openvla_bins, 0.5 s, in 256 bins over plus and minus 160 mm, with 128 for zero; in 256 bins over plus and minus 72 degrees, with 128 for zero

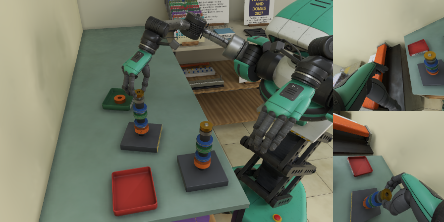R -96 -69 880, 0 81 59, -72 40 -56, 28, tips 15 27 124, 24 70 125, 6 69 124, -10 42 56, -22 42 51. L 250 53 617, 1 81 59, 80 -36 48, 96, tips 15 12 123, 21 -106 124, 4 -106 125, -13 -107 122, -28 -104 102. Base. Camera 691, -1 -80 -59

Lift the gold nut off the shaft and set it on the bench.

129 98 120 128 127 127 33 129 131 126 128 127 127 128 127 128 128 128 128 128 128 128 128 128 128 128 128 128 255 128 128 128 128 128 128 128 128 128 128 128 128 128 128 128 128 128 128
